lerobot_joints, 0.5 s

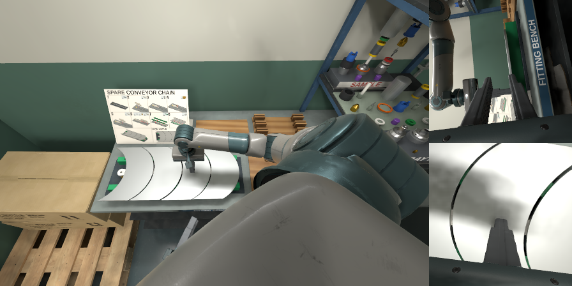R joints 19 34 -41 106 -142 97 85, 474 -248 68, 0 0 -100, 67 74 0, 0. L joints 19 26 -104 87 58 43 55, 285 -106 74, 39 -92 3, 1 -3 -100, 30. Torso joints 895. Base. Head -43 54. Camera 105 -50 851, 43 -40 -81, -68 -73 0
{"right_j1.pos": 19.3, "right_j2.pos": 34.4, "right_j3.pos": -41.5, "right_j4.pos": 106.1, "right_j5.pos": -141.5, "right_j6.pos": 96.8, "right_j7.pos": 85.3, "right_grip.pos": 0, "left_j1.pos": 19.2, "left_j2.pos": 26.2, "left_j3.pos": -103.6, "left_j4.pos": 86.6, "left_j5.pos": 57.8, "left_j6.pos": 42.8, "left_j7.pos": 54.9, "left_grip.pos": 24, "t1.pos": 895.3, "forward.pos": 0.0, "left.pos": 0.0, "turn_left.pos": 0.0, "pan.pos": -43.0, "tilt.pos": 54.3}

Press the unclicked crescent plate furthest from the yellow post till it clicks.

{"right_j1.pos": 30.9, "right_j2.pos": 28.5, "right_j3.pos": -49.7, "right_j4.pos": 99.2, "right_j5.pos": -138.8, "right_j6.pos": 98.0, "right_j7.pos": 90.1, "right_grip.pos": 0, "left_j1.pos": 19.2, "left_j2.pos": 26.1, "left_j3.pos": -103.6, "left_j4.pos": 86.5, "left_j5.pos": 57.7, "left_j6.pos": 42.9, "left_j7.pos": 54.9, "left_grip.pos": 24, "t1.pos": 896.7, "forward.pos": 0.4, "left.pos": 0.0, "turn_left.pos": 0.0, "pan.pos": -42.9, "tilt.pos": 54.3}
